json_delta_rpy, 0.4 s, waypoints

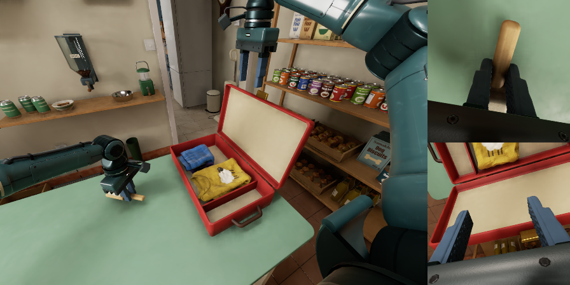R 495 -341 401, 0 0 -100, 100 0 0, 65. L 554 74 44, 1 1 -100, -79 61 0, 17. Base. Head -26 35. Camera 108 -38 521, 73 -35 -58, -43 -90 0

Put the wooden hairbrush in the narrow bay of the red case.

{"right": {"position": {"x": 0.1, "y": -0.4, "z": 0.0}, "rotation": {"roll": 0.1, "pitch": 0.1, "yaw": -0.1}}, "left": {"position": {"x": 0.2, "y": -0.4, "z": 0.3}, "rotation": {"roll": 0.1, "pitch": 0.0, "yaw": 0.0}, "grip": 0.08}, "base": {"forward": -9.2, "left": -52.7, "turn_left": -2.3}, "head": {"pan": 0.1, "tilt": 0.0}}
